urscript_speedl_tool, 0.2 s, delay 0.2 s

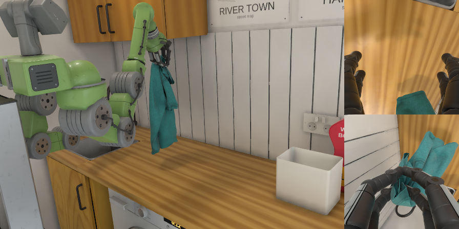R -48 143 1392, 22 82 53, -62 54 -56, 0, tips 18 -3 147, 18 6 148, -18 6 147, -18 -11 148. L -338 466 1528, 21 95 22, 59 -30 75, 126, tips 18 74 147, 18 -74 147, -18 -74 147, -18 74 147. Base. Camera 1567, -2 27 96, 100 8 0

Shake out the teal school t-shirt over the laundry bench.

speedl(in_tool([-0.028, -0.105, -0.118, 0.18, -0.07, 0.00]), a=5) # right
rq_move(255) # right
set_thumb([0.000, 0.000, 0.000]) # right
set_index([0.000, 0.000, 0.000]) # right
set_middle([0.000, 0.000, 0.000]) # right
set_ring([0.000, 0.000, 0.000]) # right
speedl(in_tool([0.000, 0.000, 0.000, 0.00, 0.00, 0.00]), a=5) # left
rq_move(0) # left
set_thumb([0.000, 0.000, 0.000]) # left
set_index([0.000, 0.000, 0.000]) # left
set_middle([0.000, 0.000, 0.000]) # left
set_ring([0.000, 0.000, 0.000]) # left
set_base([0.000, 0.000, 0.00])
